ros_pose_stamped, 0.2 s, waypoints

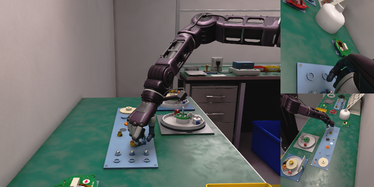R 534 7 39, 0 0 -100, 49 87 0, 11, tips 15 23 91, 15 56 92, 6 36 62, -8 34 55, -18 33 50. Base. Camera 445 591 332, 16 -96 -24, -99 -16 -1
pose: {position: {x: 0.5339, y: 0.0075, z: 0.0389}, orientation: {x: -0.253, y: -0.967, z: -0.001, w: 0.002}}
gripper: {position: 0.0107}
thumb: {thumb_x: 0.0146, thumb_y: 0.0228, thumb_z: 0.0910}
index: {index_x: 0.0148, index_y: 0.0558, index_z: 0.0920}
middle: {middle_x: 0.0056, middle_y: 0.0363, middle_z: 0.0621}
ring: {ring_x: -0.0081, ring_y: 0.0338, ring_z: 0.0555}
little: {little_x: -0.0180, little_y: 0.0330, little_z: 0.0497}
base: {forward: 0.0000, left: 0.0000, turn_left: 0.000}

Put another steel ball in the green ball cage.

pose: {position: {x: 0.5308, y: 0.0059, z: 0.0253}, orientation: {x: -0.253, y: -0.968, z: -0.001, w: 0.001}}
gripper: {position: 0.0106}
index: {index_x: 0.0148, index_y: 0.0559, index_z: 0.0919}
middle: {middle_x: 0.0056, middle_y: 0.0363, middle_z: 0.0622}
ring: {ring_x: -0.0082, ring_y: 0.0336, ring_z: 0.0547}
little: {little_x: -0.0179, little_y: 0.0330, little_z: 0.0497}
base: {forward: 0.0000, left: 0.0001, turn_left: 0.000}
